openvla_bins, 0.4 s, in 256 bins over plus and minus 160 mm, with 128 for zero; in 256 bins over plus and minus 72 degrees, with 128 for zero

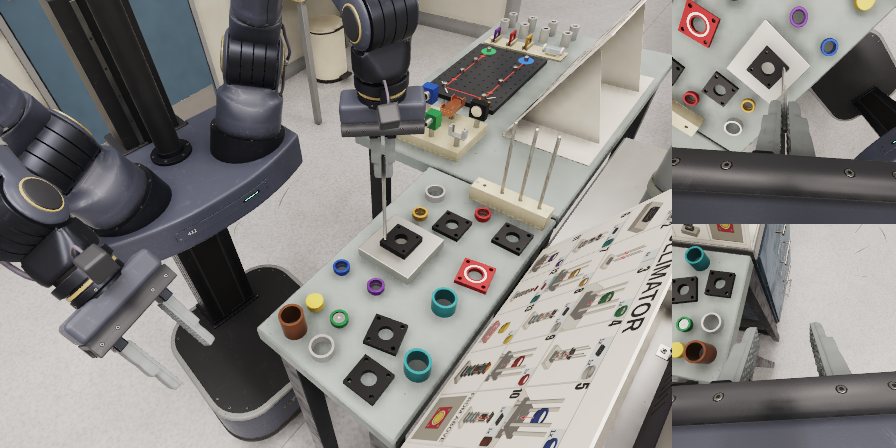R -170 151 508, 64 71 30, -46 67 -58, 48. L 71 -84 668, 9 69 72, -99 2 11, 5. Base. Camera 630, -9 -69 -72

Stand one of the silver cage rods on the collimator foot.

128 128 128 128 128 128 110 128 129 129 128 128 128 5 128 128 128
